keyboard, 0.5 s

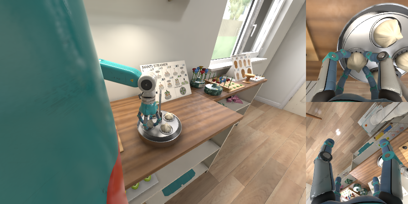R 328 -77 15, 0 100 0, -50 0 87, 126, tips 0 -73 123, 72 0 123, 0 72 123, -72 0 123. L -20 353 373, 0 100 1, 29 0 96, 46, tips 0 29 123, 29 0 123, 0 -30 123, -29 0 123. Base. Head 60 32. Camera 428, 0 53 85, 100 0 0

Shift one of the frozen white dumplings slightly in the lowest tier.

L> f1 s2 x4 index 1 0 1
